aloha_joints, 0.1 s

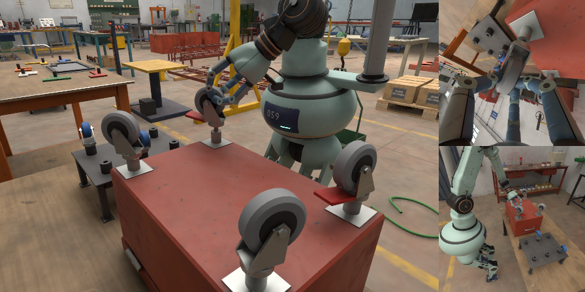R joints -34 23 125 -67 56 61, 402 66 356, 37 -62 -69, 88 47 4, 15, tips 0 -24 146, 6 9 142, -6 9 142. Torso joints 287. Base. Camera 809 569 523, -58 -70 -42, -77 64 -1
[-0.596, 0.400, 2.181, -1.173, 0.984, 1.071, 0.10, 0.000, -0.024, 0.146, 0.006, 0.009, 0.142, -0.006, 0.009, 0.142, 0.287, 0.000, 0.000, 0.000]

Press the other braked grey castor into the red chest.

[-0.595, 0.423, 2.182, -1.189, 0.975, 1.097, 0.11, 0.000, 0.014, 0.120, 0.001, -0.016, 0.131, -0.003, -0.017, 0.131, 0.287, 0.000, 0.000, 0.000]
